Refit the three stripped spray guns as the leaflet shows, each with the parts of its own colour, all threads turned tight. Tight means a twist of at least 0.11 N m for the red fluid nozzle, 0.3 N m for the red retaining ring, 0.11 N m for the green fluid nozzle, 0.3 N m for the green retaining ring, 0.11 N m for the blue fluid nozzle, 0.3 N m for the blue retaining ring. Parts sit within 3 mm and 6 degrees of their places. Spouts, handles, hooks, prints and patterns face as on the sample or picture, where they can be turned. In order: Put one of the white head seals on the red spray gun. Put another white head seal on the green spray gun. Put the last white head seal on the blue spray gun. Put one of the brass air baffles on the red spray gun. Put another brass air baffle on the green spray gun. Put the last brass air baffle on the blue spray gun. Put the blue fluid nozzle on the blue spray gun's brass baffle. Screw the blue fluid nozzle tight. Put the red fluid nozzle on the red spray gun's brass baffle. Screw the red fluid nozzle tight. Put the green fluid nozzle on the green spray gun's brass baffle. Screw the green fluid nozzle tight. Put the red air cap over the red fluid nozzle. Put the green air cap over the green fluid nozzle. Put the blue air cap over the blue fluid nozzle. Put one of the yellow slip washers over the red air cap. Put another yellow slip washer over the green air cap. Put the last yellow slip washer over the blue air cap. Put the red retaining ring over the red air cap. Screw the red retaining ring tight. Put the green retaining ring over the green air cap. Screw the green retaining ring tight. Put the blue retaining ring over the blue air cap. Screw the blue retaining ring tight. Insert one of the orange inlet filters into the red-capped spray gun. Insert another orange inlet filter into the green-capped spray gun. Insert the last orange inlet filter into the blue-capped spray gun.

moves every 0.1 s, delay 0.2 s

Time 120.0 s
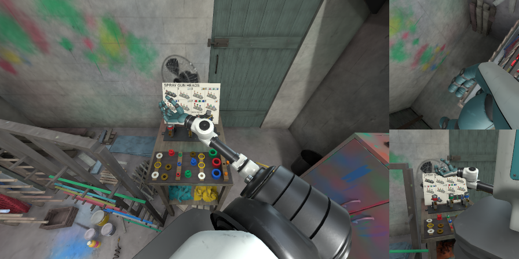C546 R468585380445430545436570531042t515519624i523575625m506575625r490540566l479539559e561623295 E460545

R506506515482513523500
R506505514482513523500
R506504513483513524500
R506503512483513524500
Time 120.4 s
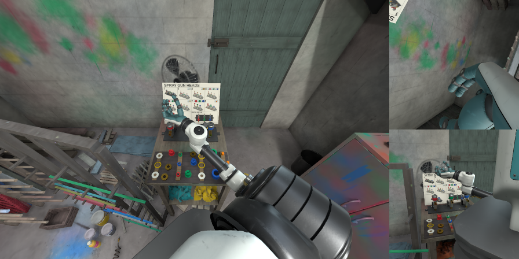C546 R472588387476432570422556528042t515519624i523575625m506575625r490540566l479539559e548629289 E460545

R505501511483513524500
R505501510483512524500
R504500509483512525500
R504500508483511525500
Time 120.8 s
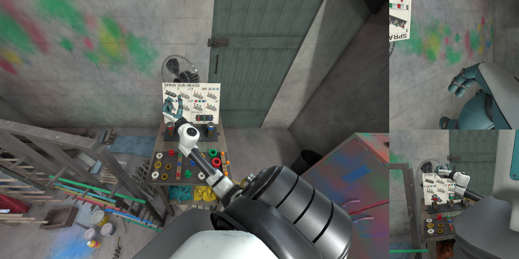C546 R476591393509448585412536531042t515519624i523575625m506575625r490540566l479539559e534632285 E460545

R503501506482510525500
R502502504481509525500
R499503503481507524500
R495505501480505523500
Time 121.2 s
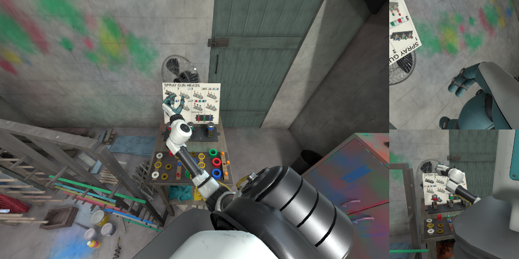C546 R479593397535477591409513538042t515519624i523575625m506575625r490540566l479539559e521631285 E460545

R491508499479503522500
R487510497478501521500
R482513495478498519500
R478515493478496517500
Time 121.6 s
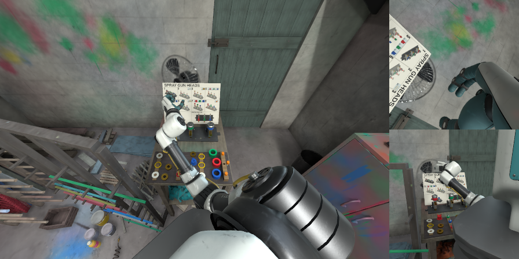C546 R477598398542515590410497543042t515519624i523575625m506575625r490540566l479539559e512628287 E460545

R475518491477494515500
R473520488477492513500
R472524486477491511500
R471528484476490510500
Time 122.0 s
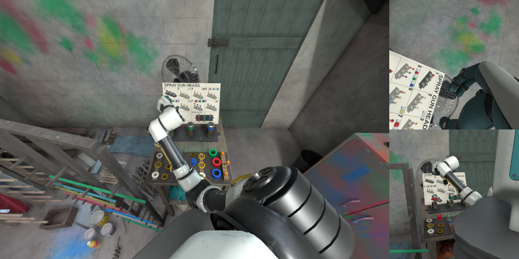C546 R468606395530549582409489540042t515519624i523575625m506575625r490540566l479539559e507625290 E460545

R472533482476490508500
R474537481476490506500
R476542479475491505500
R479546477475491504500
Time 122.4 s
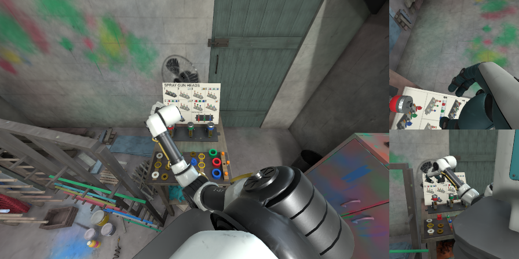C546 R457619388512575565406489531042t515519624i523575625m506575625r490540566l479539559e505624292 E460545

R482549474474492503500
R486553472474493503500
R490551471475495502500
R495547472477496501500
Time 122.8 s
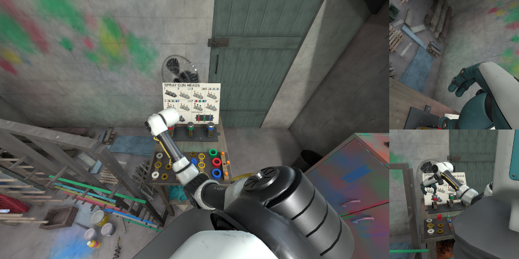C546 R448639378503593536403494523042t515519624i523575625m506575625r490540566l479539559e507624294 E460545

R497538475480497501500
R499529480484498501500
R499518486489500500500
R500508493495500500500
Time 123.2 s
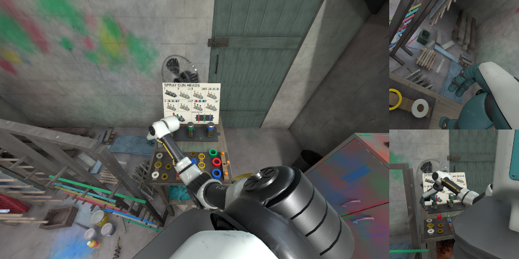C546 R446657367500600507402499519042t515519624i523575625m506575625r490540566l479539559e509624295 E460545

hold
hold
hold
hold
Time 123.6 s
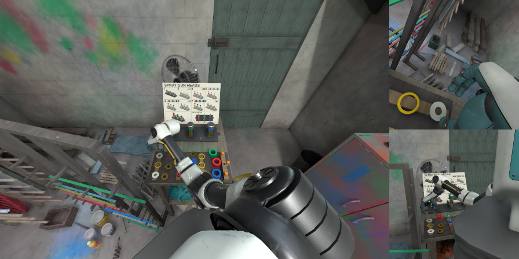C546 R446661365500600500402500519042t515519624i523575625m506575625r490540566l479539559e510624295 E460545

hold
R500497498
R500496498
hold
R499498498
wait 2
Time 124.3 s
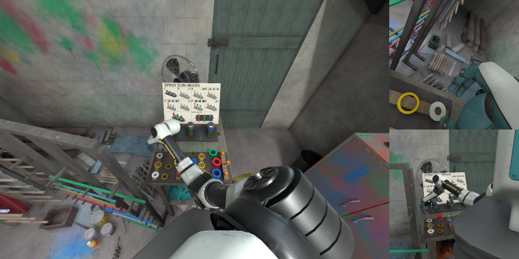C546 R446660364500600500402500519042t515519624i523575625m506575625r490540566l479539559e510624295 E460545

R500509501
R500520502
R500527503
R500525503500500500500
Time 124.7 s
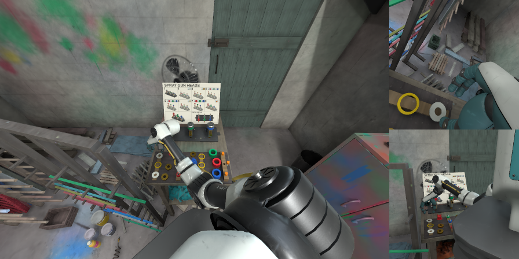C546 R446662365500600500402500519042t515519624i523575625m506575625r490540566l479539559e510624295 E460545

R500516502
hold
hold
hold
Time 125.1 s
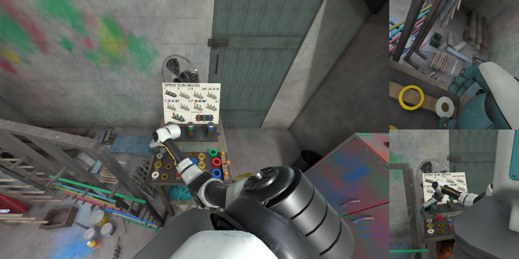C546 R446671366500600500402500519042t515519624i523575625m506575625r490540566l479539559e510624296 E460545

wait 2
R500499500
R500501500
R500502500
R500504499
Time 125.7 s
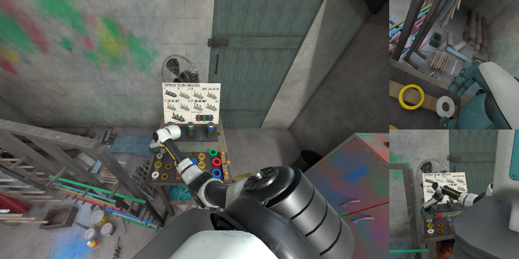C546 R446671366500600500402500519042t515519624i523575625m506575625r490540566l479539559e510624296 E460545

R500504499
R500505499
R500505499
R500505499
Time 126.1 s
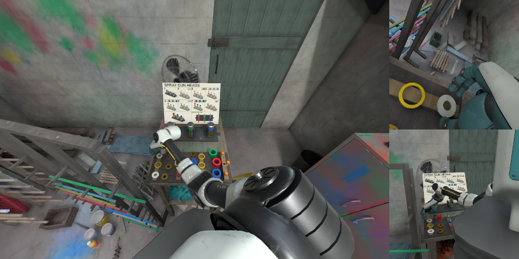C546 R446673366500600500402500519042t515519624i523575625m506575625r490540566l479539559e510624296 E460545

R500504499
R500504499
R500504498
R500504498
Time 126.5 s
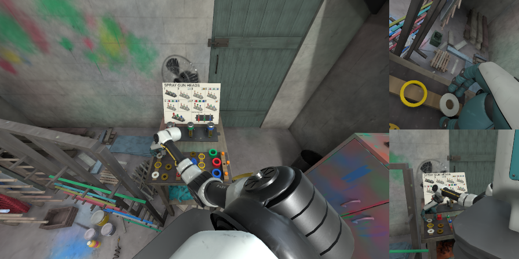C546 R446676367500600500402500519042t515519624i523575625m506575625r490540566l479539559e510624296 E460545

R500502498
hold
hold
Rt501506500i498497501m498497501
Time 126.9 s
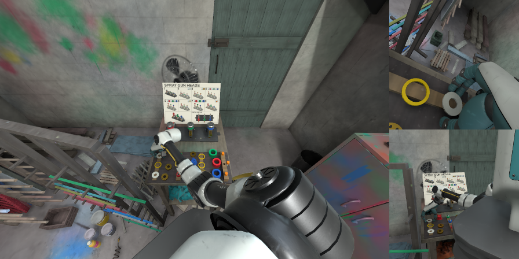C546 R446678366500600500402500519042t515519624i523575625m506575625r490540566l479539559e510624296 E460545

hold
Rt501506500i498497500m498496500
Rt500502500i498495500m500495500
Ri498494499
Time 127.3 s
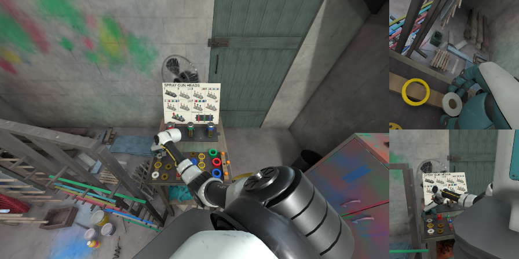C546 R446678366500600500402500519034t516524624i522573626m504573626r490540566l479539559e510624296 E460545

Ri499494499
Ri500494499
Ri501499500m499499499
Ri501501500
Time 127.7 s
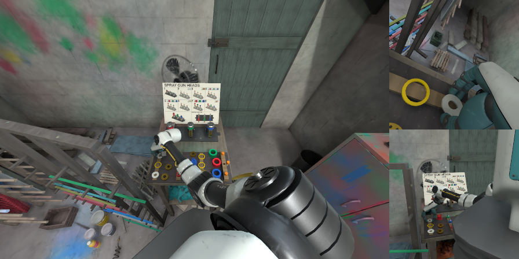C546 R446678366500600500402500519029t516524625i520567625m504569626r490540566l479539559e510624296 E460545

Ri501502500m499499499
Rt500502500
Rm500498499
Rt500503499m501497499
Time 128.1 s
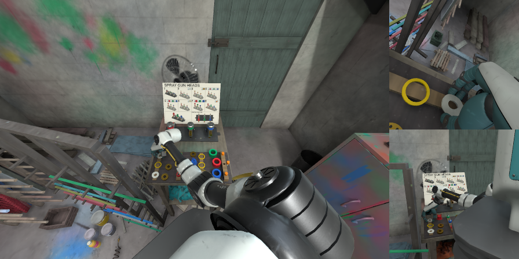C546 R446678366500600500402500519030t516524625i521569625m503569625r490540566l479539559e510624296 E460545

R500495500m502497499
R500490501t500503499m502497500
R502482506t499500500m501497500
R503477511t500499500m500499500
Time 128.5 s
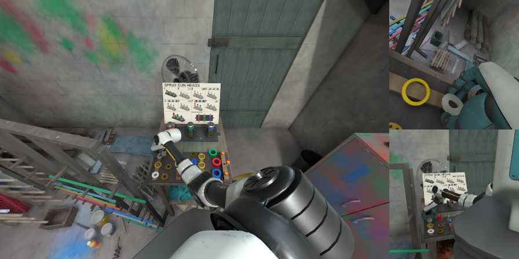C546 R446677367500600500402500519027t516526624i521569625m505568625r490540566l479539559e510624296 E460545

R503481510m499501500
Rt500499500
Rm499501500
hold
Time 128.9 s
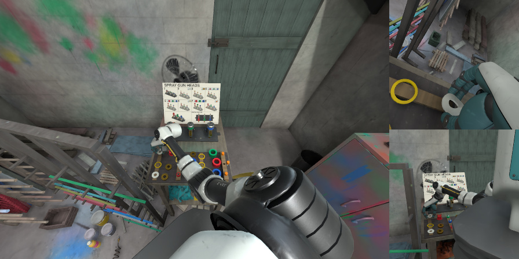C546 R447671370500600500402500519028t516525624i521569625m505568625r490540566l479539559e510622299 E460545

R500497499
R500493502
R501488507
R501481512
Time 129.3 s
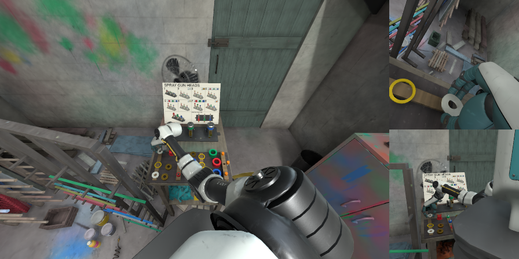C546 R447670370500600500402500519030t516524624i521569625m504569625r490540566l479539559e510622300 E460545

R502476515
R502470520
R504466524
R505460530
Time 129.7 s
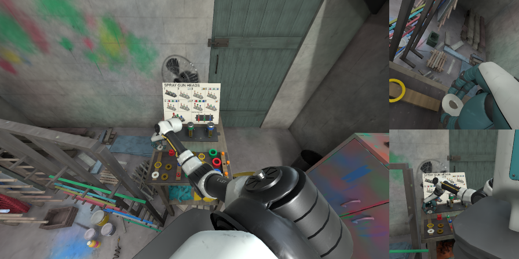C546 R448663375500600500402500519030t516524624i521569625m504569625r490540566l479539559e509619305 E460545

R507458534
R512459538
R517466540
R523476541
